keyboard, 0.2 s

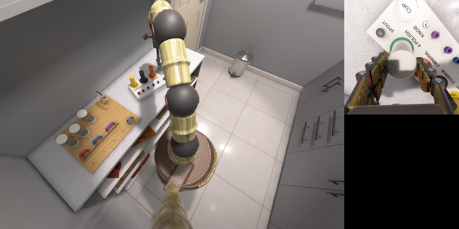R -97 639 802, 0 100 1, -7 1 -100, 56. Base. Camera 795, 0 89 45, 100 0 0

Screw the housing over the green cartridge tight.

> e24 x6
